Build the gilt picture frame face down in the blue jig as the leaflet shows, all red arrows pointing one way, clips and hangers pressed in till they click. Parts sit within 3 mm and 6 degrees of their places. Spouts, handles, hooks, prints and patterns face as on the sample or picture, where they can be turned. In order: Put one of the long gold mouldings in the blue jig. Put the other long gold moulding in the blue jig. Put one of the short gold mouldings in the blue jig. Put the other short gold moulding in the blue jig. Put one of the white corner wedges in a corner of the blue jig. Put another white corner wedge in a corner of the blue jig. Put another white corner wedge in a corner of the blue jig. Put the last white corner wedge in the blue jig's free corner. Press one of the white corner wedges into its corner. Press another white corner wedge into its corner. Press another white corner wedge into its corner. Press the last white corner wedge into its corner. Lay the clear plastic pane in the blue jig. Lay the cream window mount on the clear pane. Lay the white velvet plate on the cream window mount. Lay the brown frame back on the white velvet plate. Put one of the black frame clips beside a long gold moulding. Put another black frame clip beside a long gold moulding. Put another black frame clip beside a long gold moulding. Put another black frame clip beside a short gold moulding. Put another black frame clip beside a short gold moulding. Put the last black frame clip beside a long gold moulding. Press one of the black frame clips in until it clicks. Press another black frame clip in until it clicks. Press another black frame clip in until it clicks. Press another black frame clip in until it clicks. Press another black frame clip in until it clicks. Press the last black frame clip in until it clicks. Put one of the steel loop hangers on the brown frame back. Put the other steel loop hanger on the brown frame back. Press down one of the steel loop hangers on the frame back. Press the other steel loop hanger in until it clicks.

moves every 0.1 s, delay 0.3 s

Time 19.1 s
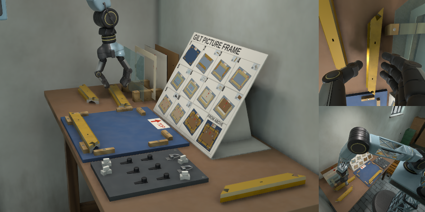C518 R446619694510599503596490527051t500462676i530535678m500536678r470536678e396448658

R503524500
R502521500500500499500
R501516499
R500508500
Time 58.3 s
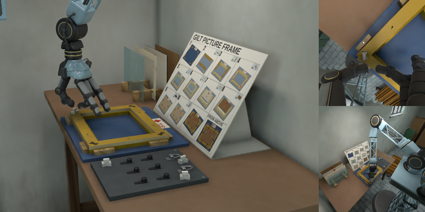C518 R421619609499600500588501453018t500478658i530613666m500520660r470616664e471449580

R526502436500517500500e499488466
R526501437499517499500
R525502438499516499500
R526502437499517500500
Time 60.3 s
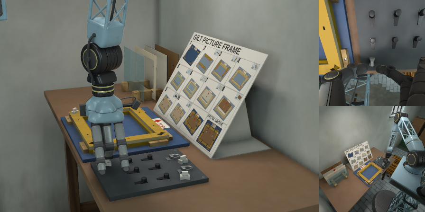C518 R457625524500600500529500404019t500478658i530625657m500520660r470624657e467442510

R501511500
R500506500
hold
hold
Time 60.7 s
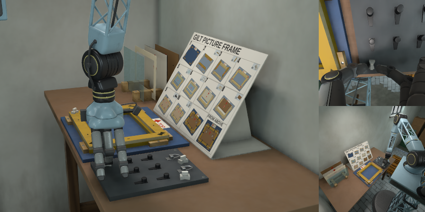C518 R457630524499600500526500403019t500478658i530625657m500520660r470624657e469446509

hold
hold
Rt500503500m500497500
Rt500505500m500495500
Rt500505500m500495500
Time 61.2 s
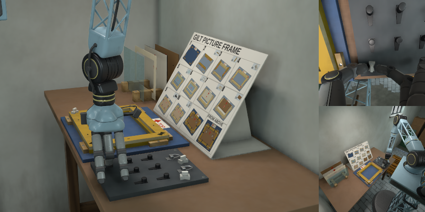C518 R457632524500600500526500403019t500478658i530625657m500520660r470624657e469448508

Rt500504500m500495500
Rt500504500m500495500
Rt500504500m500495500
Rt500504499m500495500
Rt500503497i500499501m500493496r500499501
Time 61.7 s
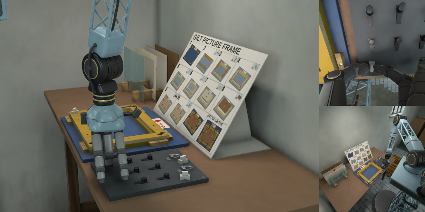C518 R457631524500600500526500403009t500482658i530625657m500515660r470624657e469448508

Rt500508494i500496504m500486491r500493506
Rt500512491i500492507m500479485
R500497500i500491507r500492506
R500489500t500512493i500492507m500481488r500492506
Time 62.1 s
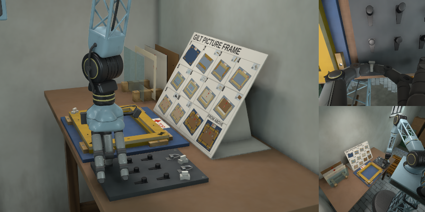C518 R457631524500600500526500403005t500484659i530625657m500513661r470624657e469448508

R498482504500503500500t500508495i500492506m500486492r500492506
R494480512500510500500t500507496i500492505m500488493r500492505
R488482524500518500500i500492505r500492505
R482485537500528500500t500509495i500494504m500485491r500492505
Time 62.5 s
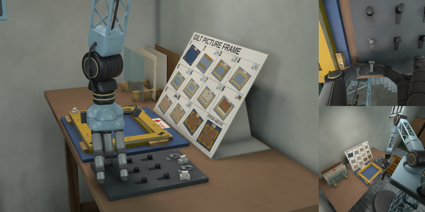C518 R457630524500600500526500403005t500484658i530615665m500513661r470615665e468446509

R478487545500533500500t500510494i500493504m500483490r500492505
R479489543500533500500t500511493i500495503m500481488r500493504
R483494535500527500500t500513492i500498501m500479486r500496502
R489503523501518500500t500514492i500498501m500477485
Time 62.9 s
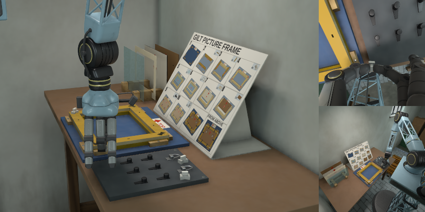C518 R453622533500600500502500400005t500484658i530606671m500512661r470605671e467440510

R494509512501509501500r500498500
R498507504t500514491
R499503502500501500500t500511493i500498501m500481488r500497501
Rt500508495i500497501m500486491r500495502
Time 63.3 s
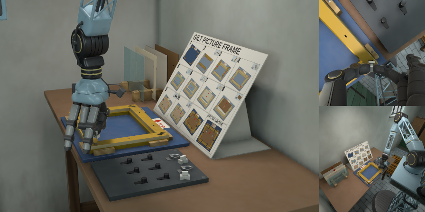C518 R445620547500600499464499407005t500484659i530601674m500512661r470599675e468444508

Rt500506496m500488493r500496502
R501501499i500498501r500498501
R500505500501501502500i500497501
R500509500501502503500
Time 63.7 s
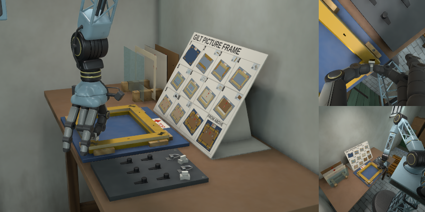C518 R444622549499600500460499408005t500484659i530599675m500512661r470595676e468447508

R500510500
R500508500r500501499
hold
Rt500507496m500487492
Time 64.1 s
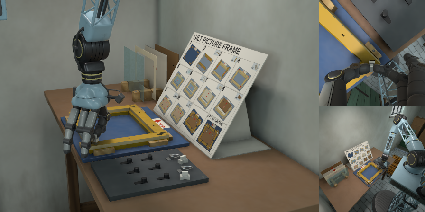C518 R445624548497600501459499409005t500484659i530595676m500512661r470593677e469448508

Rr500501500
Rt500508496m500486492
Rt500505497m500491495
R500500500t500501499m500498499r500499500
Rt500499500m500501500
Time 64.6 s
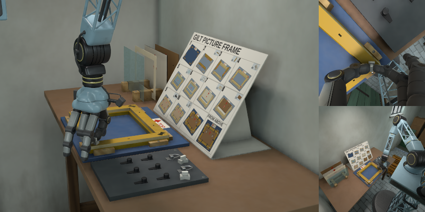C518 R445626548497600501459499409005t500484658i530594677m500512661r470595676e470450508

hold
Rt500498500m500502500
Rt500498500m500502500
R501495499t500495500i500502499m500505500r500502499
R502486499i500515492m500506500r500516492
R510480494500498500500i500517491r500520489
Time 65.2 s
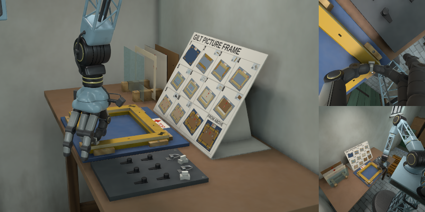C518 R445626548497600501459499409008t500482658i530594677m500514661r470594676e470450508

R526484482500496500500i500516490m500502499r500517490
R542492472500493500500i500516489r500516489
R551498466500492499500i500513490
R553501465500491499500i500509493r500508494
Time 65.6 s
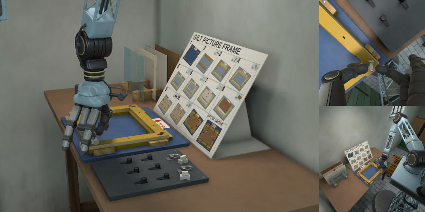C518 R447620547497600501461499408018t500478658i530609669m500519661r470609668e468444510

R553501465500491499500i500503497r500504497
R553501465499491499500i500504496r500502498
R553501465499492499500i500503497
R553502465499492499500i500504496r500502498
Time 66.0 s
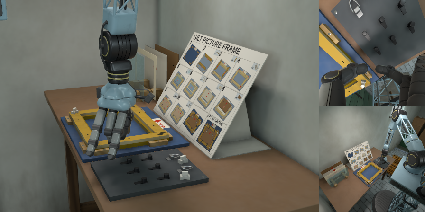C518 R468620533498600501471500404018t500478658i530622660m500519660r470623658e467435521

R553502465499491499500
R552502465499491499500
R550503466500492499500
R543505471500493499500
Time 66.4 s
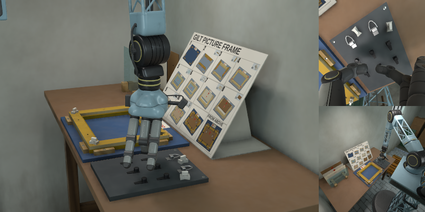C518 R490620519499600501483500401018t500478658i530622660m500519660r470622659e470437533

R528511480499495499500
R514513490
R504509497r500503497
R501503499500500499500
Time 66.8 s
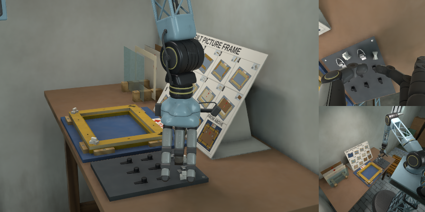C518 R509622506499600501494501400018t500478658i530622660m500519660r470622659e474445536

hold
hold
hold
hold
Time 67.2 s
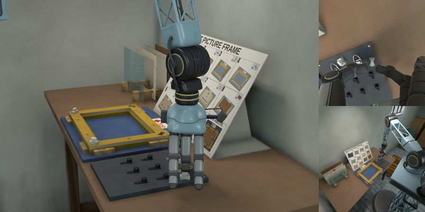C518 R511625505499600500496500400018t500478658i530622660m500519660r470622659e475450535

R499500501
hold
hold
hold
R500507499500502500500
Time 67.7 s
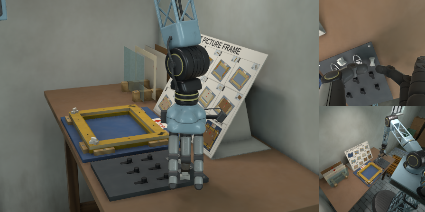C518 R511625505500600500496500400018t500478658i530622660m500519660r470622659e475450535

R500514498500504500500
R500517498
R501513499
R500508500
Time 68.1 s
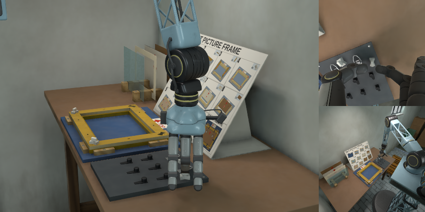C518 R511627505500600500494500400018t500478658i530622660m500519660r470622659e476451535

hold
hold
hold
hold
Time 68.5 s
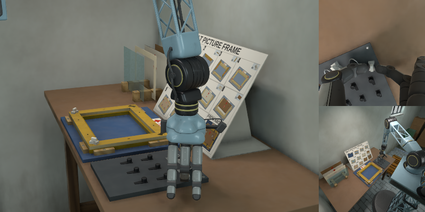C518 R511632505500600500492500400018t500478658i530622660m500519660r470622659e477456534

hold
hold
R500499499
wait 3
Rt500504499i500503497m500497500r500503497
Rt500506499m500495500
hold
Rt500504500m500495500r500503497
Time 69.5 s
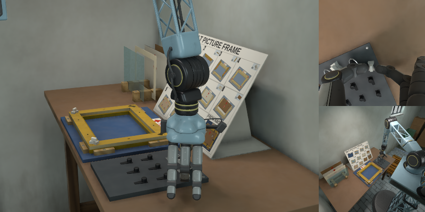C518 R511632504500600500492500400018t500478658i530622660m500519660r470622659e477456533

Rt500503500m500495500
Rt500503500m500495500
Rt500499500m500499500
Rt500504497i500502498m500492495r500502498
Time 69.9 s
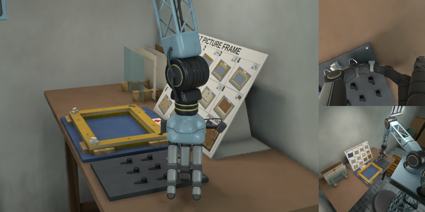C518 R511632504500600500492500400007t500483658i530621660m500513660r470621660e477456534

Rt500509494i500498501m500485490r500498501
Rt500513492i500495504m500480486r500495504
R500495500i500494505r500494505
R500486501t500514492i500495503m500478486r500495503
R496481511500496500500i500496502r500496502
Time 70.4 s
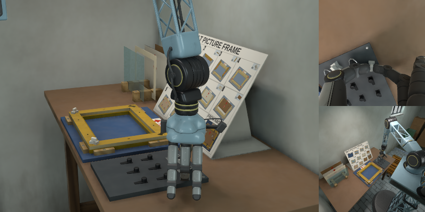C518 R511632504500600500492500400005t500483658i530619662m500512660r470619662e477456534

R489482528500489500500i500497502r500496502
R484487546500481500500i500492505r500492505
R481491557500476500500i500492505r500492505
R481493563500472501500i500495503r500492504
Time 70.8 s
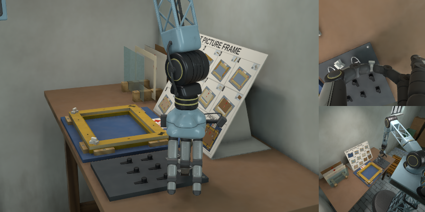C518 R511627505500600500494500400005t500484658i530610669m500512661r470610669e476451535

R483494565500470501500i500497501r500496502
R486494566500468500500i500498501r500497501
R487494566500467500500i500497501r500496502
R490493564501467501500i500496502
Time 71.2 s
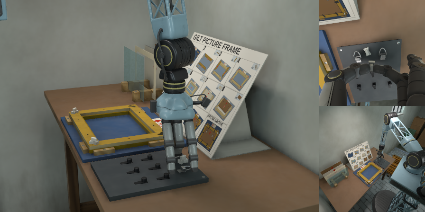C518 R503623527500600500525500403005t500484658i530603673m500512661r470601674e473443543

R492494560501468501500
R493499549500474501500i500497501r500498501
R496505533500482500500
R499507517500490500500i500498501
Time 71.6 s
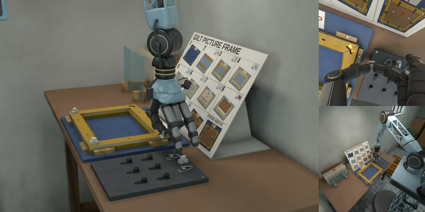C518 R498620553500600500566500425005t500484658i530599675m500512661r470597676e471438559

R500505506
hold
hold
hold
